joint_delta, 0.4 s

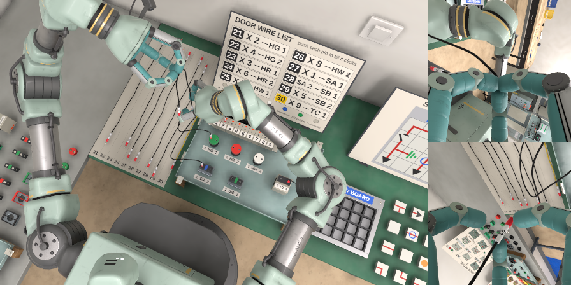R joints 84 13 -66 94 -116 92 20, 492 112 278, 2 59 -81, -85 -42 -32, 33, tips 0 -25 132, 22 12 132, -21 12 132. L joints 99 36 -40 87 -92 110 -18, 455 99 561, 1 -85 -53, 58 -43 69, 0, tips 0 5 133, 6 -5 134, -9 -5 130. Torso joints 386. Base. Camera 191 -98 1196, 24 11 -96, 41 -91 0

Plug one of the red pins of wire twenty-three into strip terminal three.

R500503501507500501503487t500507500i494497501m506496501 L500500500500500500500501t500495497i494505495m501501499 B500500500
